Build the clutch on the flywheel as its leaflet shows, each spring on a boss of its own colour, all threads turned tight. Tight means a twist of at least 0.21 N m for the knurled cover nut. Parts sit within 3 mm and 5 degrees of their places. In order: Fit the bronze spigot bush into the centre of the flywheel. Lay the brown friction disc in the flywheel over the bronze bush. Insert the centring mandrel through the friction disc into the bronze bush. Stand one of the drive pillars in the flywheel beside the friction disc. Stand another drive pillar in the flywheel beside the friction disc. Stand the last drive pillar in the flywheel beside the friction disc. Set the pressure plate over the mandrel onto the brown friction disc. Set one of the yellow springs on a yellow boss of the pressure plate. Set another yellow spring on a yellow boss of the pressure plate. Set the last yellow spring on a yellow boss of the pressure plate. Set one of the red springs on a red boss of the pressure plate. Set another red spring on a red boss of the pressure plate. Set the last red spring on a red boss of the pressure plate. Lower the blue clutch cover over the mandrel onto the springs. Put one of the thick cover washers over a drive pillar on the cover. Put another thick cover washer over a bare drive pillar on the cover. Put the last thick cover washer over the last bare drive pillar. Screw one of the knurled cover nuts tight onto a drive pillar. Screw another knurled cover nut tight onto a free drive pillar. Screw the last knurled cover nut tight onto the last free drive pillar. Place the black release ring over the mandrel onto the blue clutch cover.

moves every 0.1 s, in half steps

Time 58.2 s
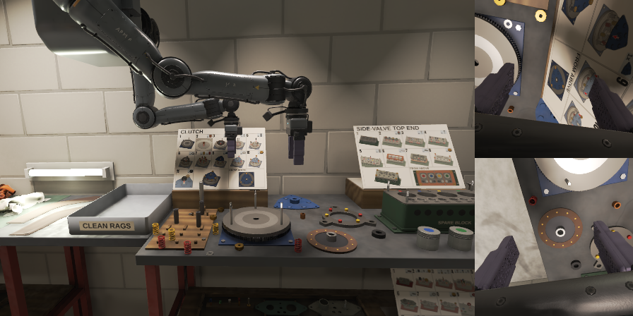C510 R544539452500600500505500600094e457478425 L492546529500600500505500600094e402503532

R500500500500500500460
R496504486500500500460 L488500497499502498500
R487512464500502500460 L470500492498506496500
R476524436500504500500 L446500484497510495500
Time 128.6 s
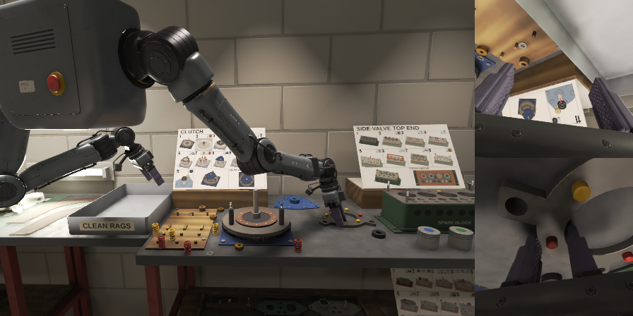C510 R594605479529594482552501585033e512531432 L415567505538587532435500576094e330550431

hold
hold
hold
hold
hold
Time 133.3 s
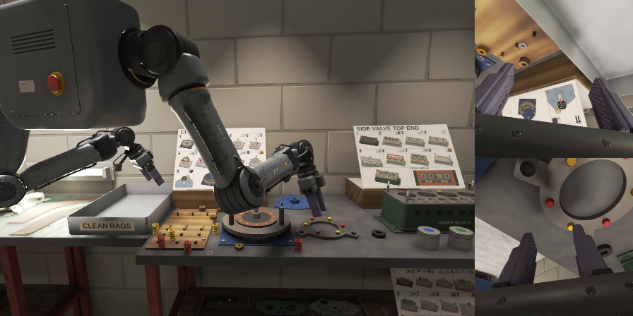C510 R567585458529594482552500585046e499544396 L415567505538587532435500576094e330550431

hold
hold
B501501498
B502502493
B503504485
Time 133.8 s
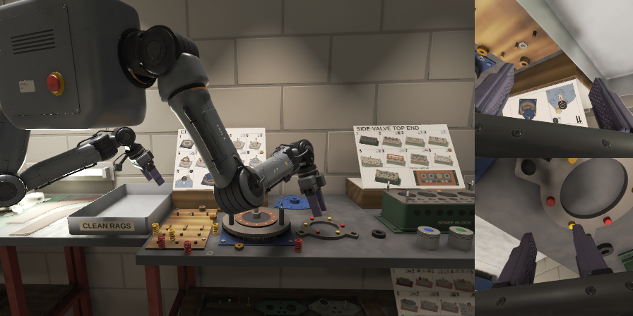C510 R567585457529594481553501585046e499544396 L416567505539587532436500577094e330550432

B504506476
B506508468
B508509461
B509511455
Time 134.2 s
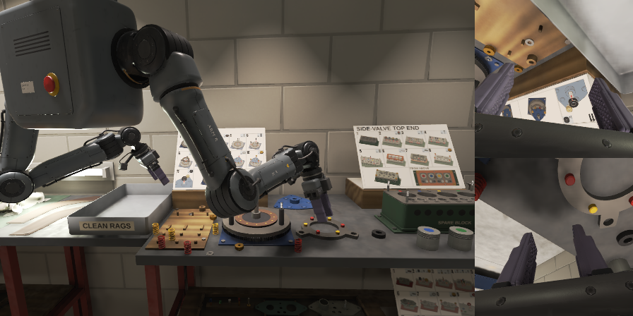C510 R568585445527594479561501579046e494544390 L422567507541587528443500583094e330550442

B511513448
B512515442
B513516437
B514516432
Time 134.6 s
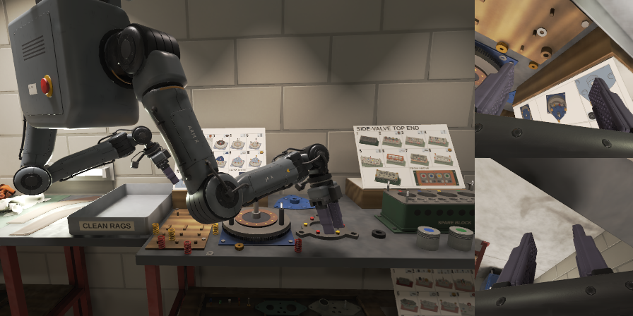C510 R566585422523594474574500567046e485544381 L434567509546587520459500591094e332550462

R500500500 B515517427
B516518425
B516519422
B516519420
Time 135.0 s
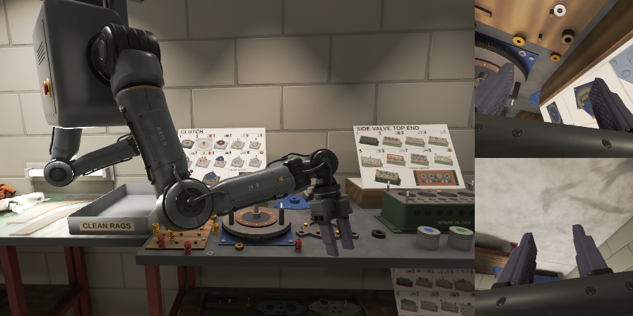C510 R559585393516594470588500548046e470544373 L450567509549587509481500598094e340550486

B517520419
B517520420
B517519420
B516519422
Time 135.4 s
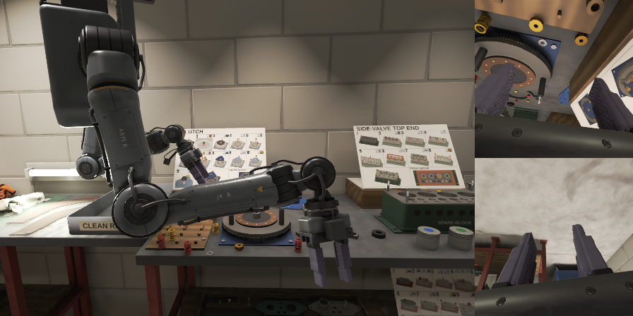C510 R543585365508594467597500525046e452544367 L467567504550587497506500600094e354550510

B516518424
B515517427
B514517431
B513516436
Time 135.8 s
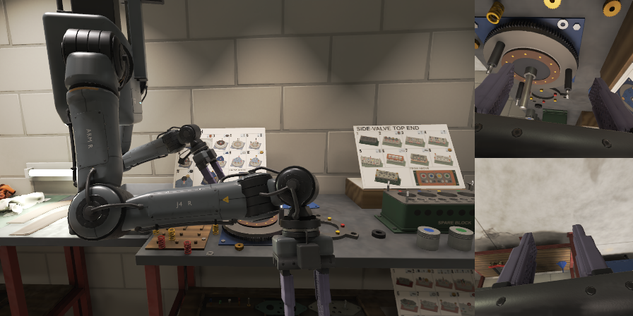C510 R523585344500594466600500502046e435544366 L481567496548587486529500596094e372550527

B512515441
B511513446
B510511453
B508510460
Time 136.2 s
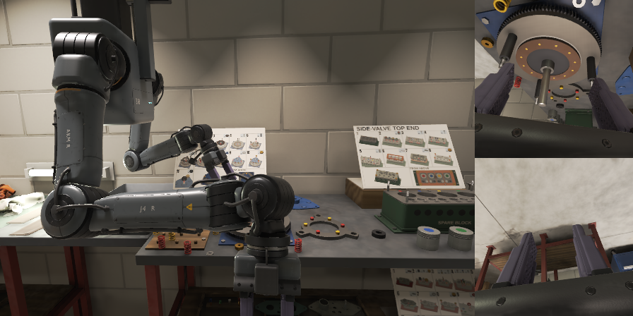C510 R506585331495594466599500485046e422544368 L489567489545587478544500590094e388550537

B506508467
B505506475
B504504483
B502502490
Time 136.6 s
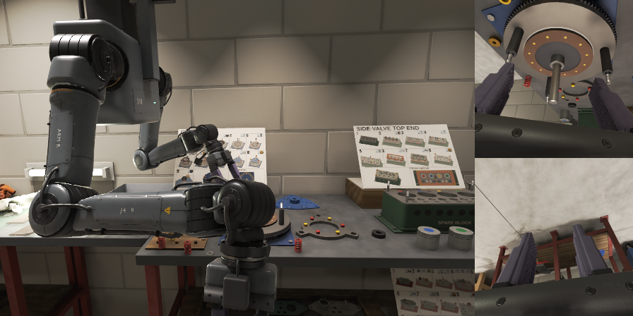C510 R497585326492594467597500477046e417544370 L493567484543587474552500586094e396550541

hold
hold
hold
hold
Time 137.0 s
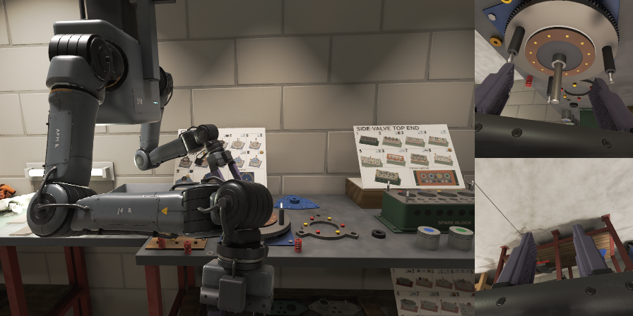C510 R496585325492594467597501477046e416544370 L493567484543587474552500585094e396550541

hold
hold
B500497497
B501486488
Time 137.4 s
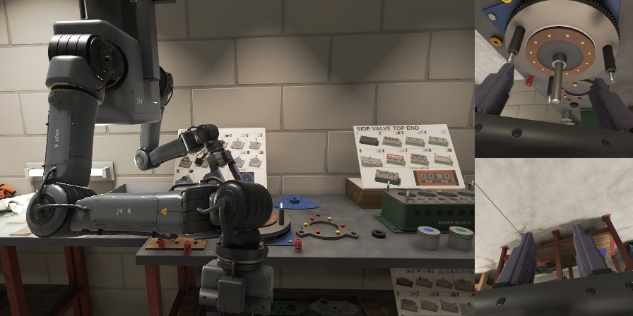C510 R495586324491594467597501476046e416544369 L493567483542587474553500585094e396550541

B501471475
B501457462
B502449455
B503447453
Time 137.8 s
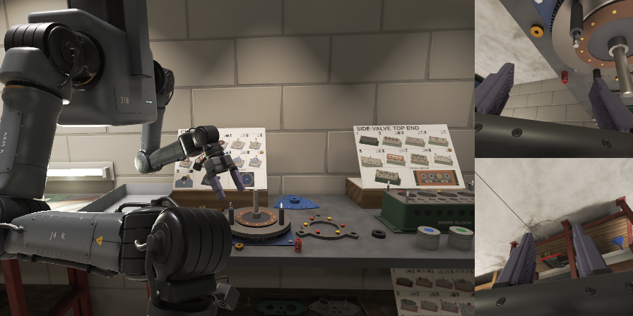C510 R476585294487594468594500465046e405544352 L494567451539587468563500578094e403550524

B503451457
B502460465
B501474477
B501490490
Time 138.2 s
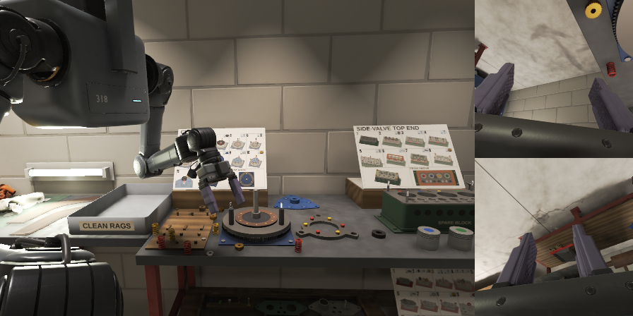C510 R459585272484594469590500456046e392544334 L491567427536587465570501572094e410550506

hold
hold
hold
hold
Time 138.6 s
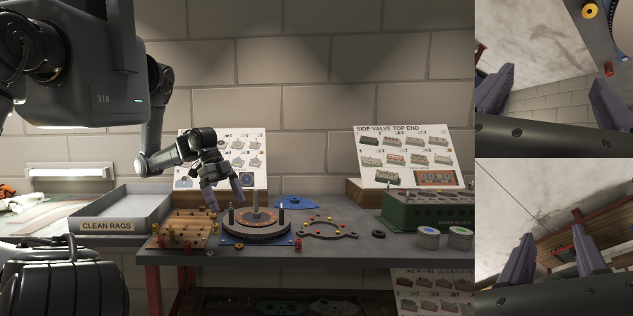C510 R460585273484594469590501456046e392544334 L492567429536587465570500572094e410550506

hold
hold
hold
hold
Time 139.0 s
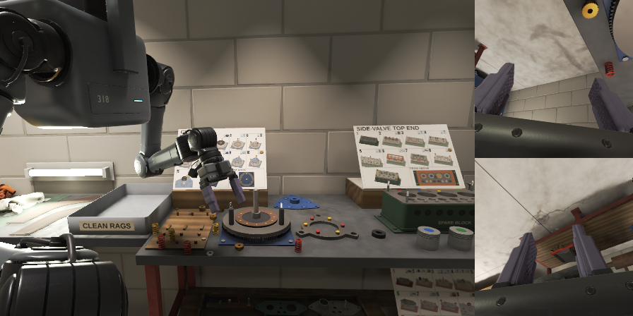C510 R460585274484594469590501456046e392544334 L492567429536587465570500572094e410550506

L522504505501496502460
L547508515502490504460
L569514520503484505460
L585518526503480507500
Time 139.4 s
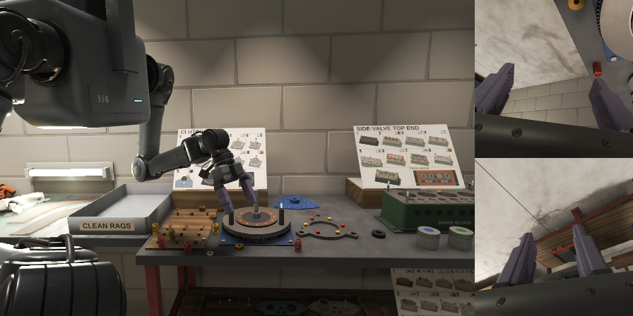C510 R460585273484594469590501456046e392544334 L504569432536588469563502578094e411551497

L596520530503478507500
L599522531503478507500
L598520534503478505500
L598520534503478505460
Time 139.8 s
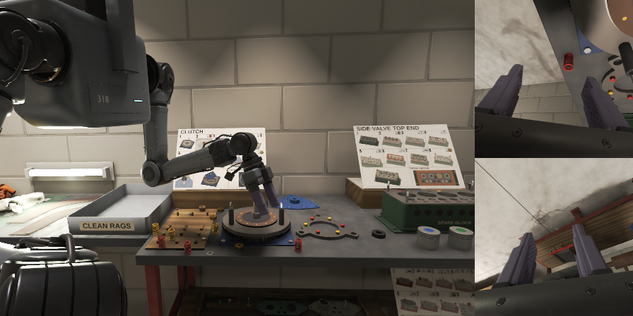C510 R460585273485594469590500456046e392544334 L525574439535591477549503587067e424553485

L597522532504478505500
L596520530504478505500
L597520532504476505500
L597520532504476503500
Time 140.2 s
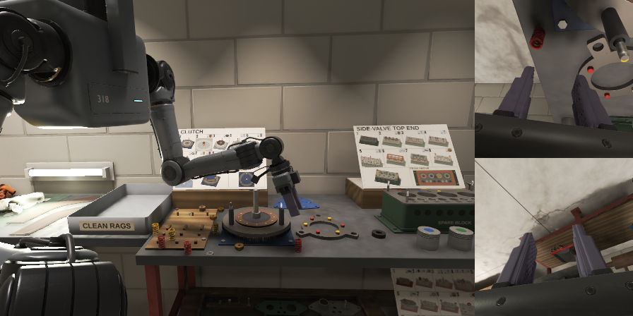C510 R460585273485594469590500456046e392544334 L547579446534593486533502595049e443551482

L599520531504478503500
L596522530504478503500
L591528530503478501500
L582536528503480501500
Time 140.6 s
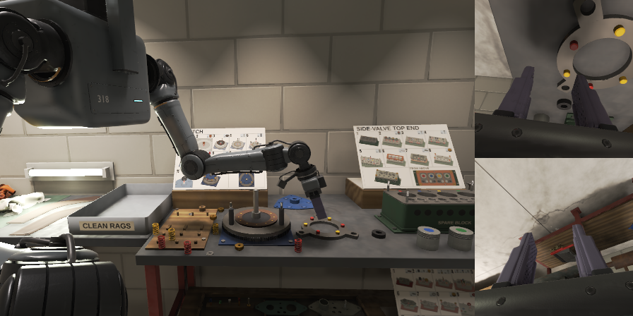C510 R460585273485594469590500456046e392544334 L568585452534594494516501599049e461546481

L558548519503486501500
L536554510502492499500
L515550504500496500500
L505540502500498500500
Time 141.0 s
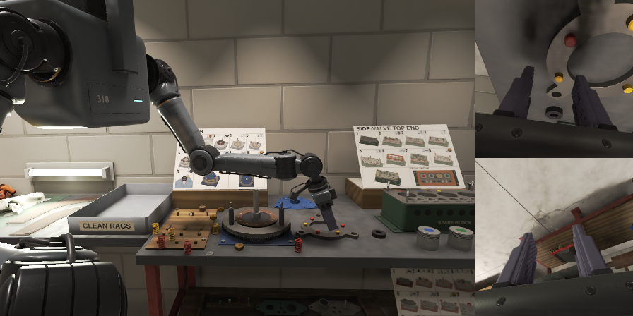C510 R460585273484594469590501456046e392544334 L575596455533594496510500599049e469541480

L502522499
hold
hold
L498500501
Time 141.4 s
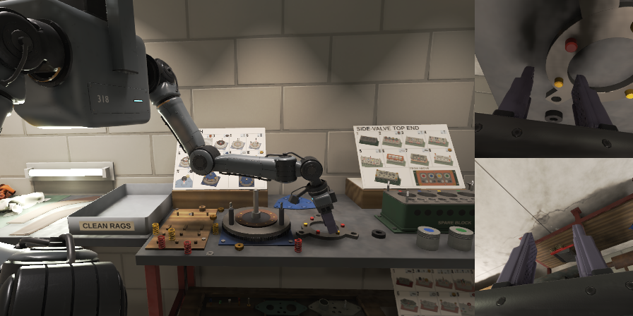C510 R460585273484594469590501456046e392544334 L575597455534594497510500599049e469541479

L498502501
L499516503
L499530503499500498500
L501532502
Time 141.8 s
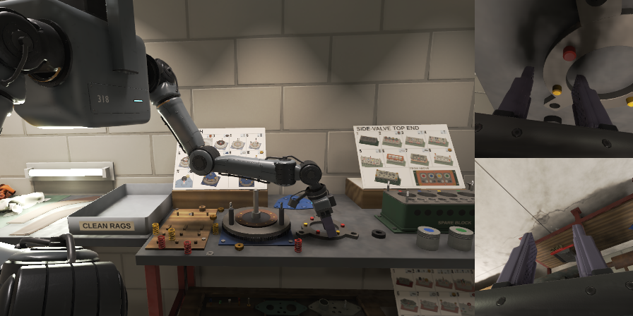C510 R460585273484594469590501456046e392544334 L575602455534594496510500599049e469542479

L500526500
L500514500
hold
hold
L500500500500500500460
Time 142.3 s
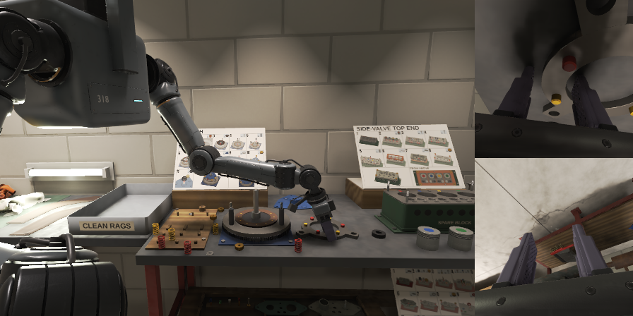C510 R460585273484594469590501456046e392544334 L575605455535594496510500599049e469542479

L500502500500500500460
L500502500500500500460
hold
L502500499500500500460
